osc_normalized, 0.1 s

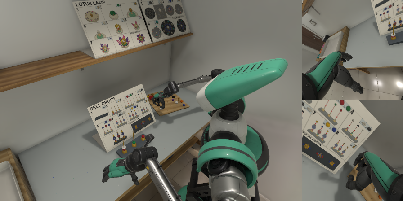R 455 -339 128, 2 0 -100, 90 -43 1, 21, tips 17 22 106, 17 71 107, 6 44 74, -10 41 66, -22 39 60. L 415 299 232, -1 0 -100, -100 0 1, 96, tips 15 12 123, 21 -106 124, 4 -106 125, -13 -107 122, -28 -104 102. Base. Camera 180 654 883, 26 -78 -56, -95 -31 0

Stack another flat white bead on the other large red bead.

[0.007, -0.134, -0.063, 0.007, -0.002, -0.010, 0.57, 0.000, 0.000, 0.000, 0.000, 0.000, 0.000, 0.000, 0.000, 0.000, 0.000, 0.000, 0.000, 0.000, 0.000, 0.000, 0.000, 0.000, 0.000, 0.000, 0.000, 0.000, -1.00, 0.000, 0.000, 0.000, 0.000, 0.000, 0.000, 0.000, 0.000, 0.000, 0.000, 0.000, 0.000, 0.000, 0.000, 0.000, 0.000, 0.000, 0.000]
